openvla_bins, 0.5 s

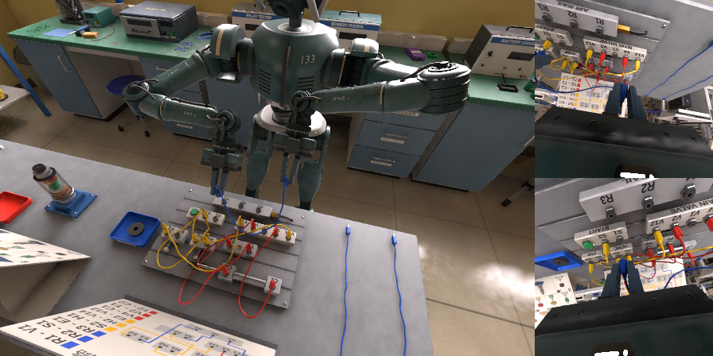R -149 41 740, -18 97 14, 96 20 -17, 13. L 55 3 696, -20 96 17, 95 23 -19, 13. Base. Camera 710, 1 -67 -74

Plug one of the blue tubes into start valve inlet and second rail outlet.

119 168 133 128 129 129 0 118 141 143 125 123 124 1 128 128 128
